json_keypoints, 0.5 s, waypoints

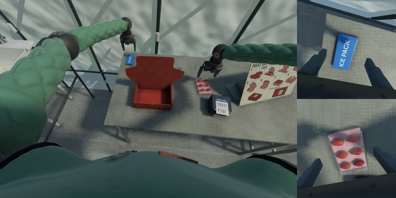R 769 -381 99, 0 0 -100, 9 -100 0, 110. L 1021 210 93, 0 0 -100, -2 -100 0, 82. Base. Head 3 60. Camera 137 -1 831, 49 3 -87, 6 -100 0
{"right": {"points": [769.0, -381.4, 219.0, 763.1, -316.3, 99.2, 775.3, -445.7, 98.8]}, "left": {"points": [1021.1, 210.4, 213.4, 1019.6, 159.0, 93.5, 1021.9, 261.3, 93.3]}, "base": [0.0, 0.0, 0.000], "head": [0.056, 1.042]}

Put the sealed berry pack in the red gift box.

{"right": {"points": [751.0, -384.4, 191.2, 743.9, -319.3, 71.5, 758.4, -448.5, 71.0]}, "left": {"points": [1005.5, 211.1, 178.4, 1004.2, 160.8, 58.1, 1006.6, 263.2, 58.8]}, "base": [0.0, 0.0, -0.001], "head": [0.054, 1.041]}
